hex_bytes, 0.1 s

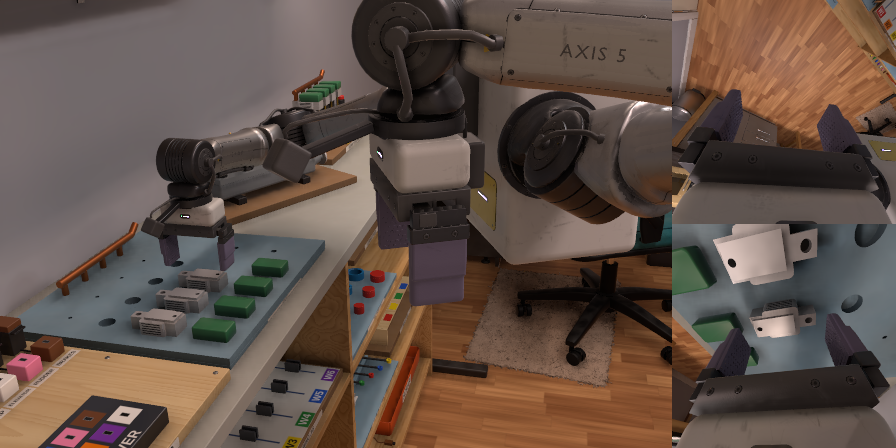R -260 502 1135, 0 100 0, -96 0 29, 94. L 52 237 518, 0 100 0, -16 0 99, 94. Base. Camera 1476, -2 37 93, 100 5 0

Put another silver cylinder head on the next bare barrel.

8047FF88580080080000C800800800800800800000800800800
